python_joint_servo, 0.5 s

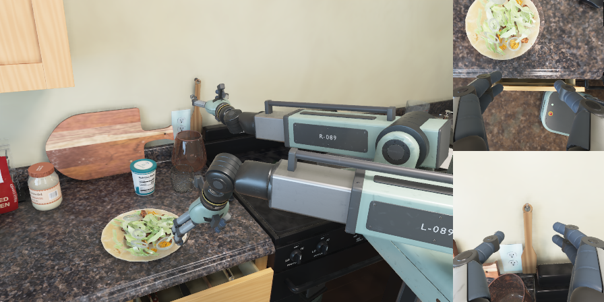R joints 56 78 85 63 27 29, 372 -819 284, 18 -98 1, -98 -18 0, 79, tips 0 -49 145, 12 47 146, -12 48 147. L joints -37 86 114 17 -67 43, 501 -256 132, 11 -42 -90, -98 -17 -4, 85, tips 0 52 145, 12 -51 147, -12 -50 146. Torso joints 715. Camera 640 440 707, -24 -86 -45, -97 25 5
right.servo_j([0.972, 1.363, 0.085, 1.108, 0.470, 0.509])
right.gripper.move(0.079)
right.move_thumb(0.000, -0.049, 0.145)
right.move_index(0.012, 0.047, 0.146)
right.move_middle(-0.012, 0.048, 0.147)
left.servo_j([-0.652, 1.508, 0.114, 0.292, -1.162, 0.745])
left.gripper.move(0.085)
left.move_thumb(0.000, 0.052, 0.145)
left.move_index(0.012, -0.051, 0.147)
left.move_middle(-0.012, -0.050, 0.146)
torso.move(0.715)

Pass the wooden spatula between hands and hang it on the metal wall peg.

right.servo_j([0.914, 1.355, 0.025, 1.152, 0.525, 0.471])
right.gripper.move(0.080)
right.move_index(0.012, 0.048, 0.146)
left.gripper.move(0.086)
left.move_middle(-0.012, -0.051, 0.146)
